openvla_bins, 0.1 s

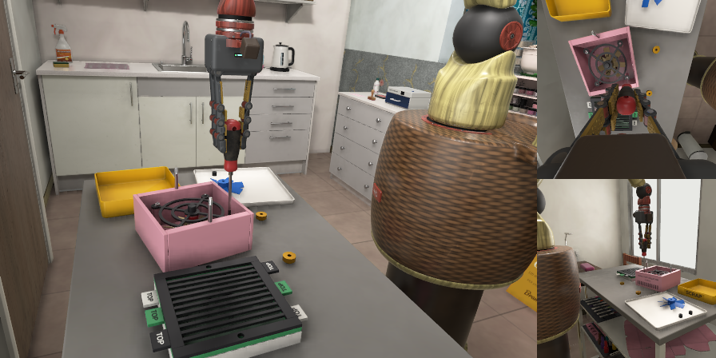R -70 -76 706, -7 93 37, 91 -10 41, 29. Camera 434, 7 -92 -37

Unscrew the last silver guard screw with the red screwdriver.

128 127 127 131 86 111 40
